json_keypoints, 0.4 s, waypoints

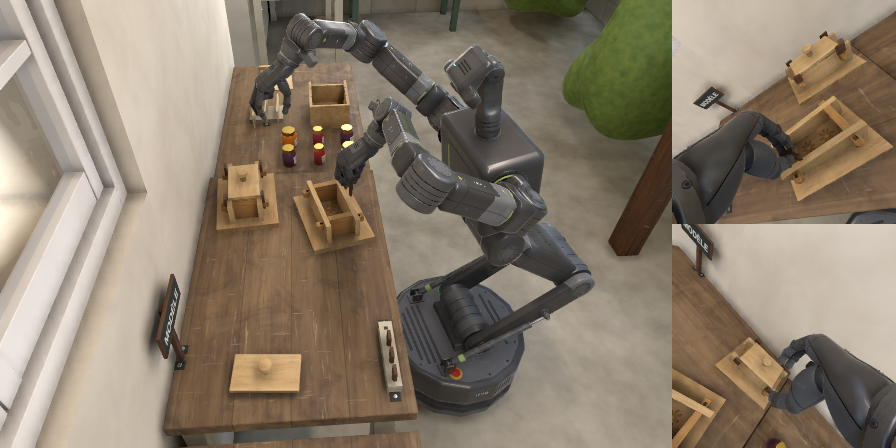R 584 -204 313, 0 0 -100, 99 12 0, 45, tips 15 16 125, 24 77 125, 6 76 125, -10 40 66, -21 39 59. L 410 -48 165, 0 1 -100, -100 -2 0, 3, tips 15 -37 124, 23 -54 126, 6 -56 125, -10 -42 56, -22 -42 51. Base. Camera 693 1004 1035, -16 -71 -69, -97 23 -1
{"right": {"points": [584.0, -204.5, 433.1, 551.3, -208.1, 313.2, 616.0, -200.0, 313.0], "thumb": [14.9, 16.4, 124.6], "index": [23.5, 76.8, 125.4], "middle": [6.0, 76.5, 125.3], "ring": [-10.2, 40.0, 66.2], "little": [-21.3, 39.3, 59.4]}, "left": {"points": [409.6, -48.4, 285.4, 398.1, -48.0, 165.4, 421.4, -47.6, 165.4], "thumb": [14.9, -36.7, 124.1], "index": [23.5, -54.4, 125.6], "middle": [6.3, -55.6, 124.8], "ring": [-10.0, -42.4, 56.1], "little": [-21.8, -41.7, 50.8]}, "base": [0.0, 0.0, 0.000]}

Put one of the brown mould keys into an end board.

{"right": {"points": [584.0, -204.8, 432.7, 551.5, -208.3, 312.8, 615.8, -200.3, 312.6], "thumb": [14.9, 16.8, 124.6], "index": [23.5, 76.4, 125.4], "ring": [-10.3, 40.2, 65.5], "little": [-21.6, 39.6, 59.3]}, "left": {"points": [405.3, -141.6, 280.7, 395.7, -142.2, 160.7, 415.7, -141.1, 160.7], "thumb": [17.0, -50.2, 119.4], "index": [21.9, -46.9, 122.6], "middle": [5.8, -50.7, 122.7], "ring": [-10.1, -42.6, 55.8], "little": [-21.3, -41.2, 51.6]}, "base": [0.0, 0.2, 0.000]}
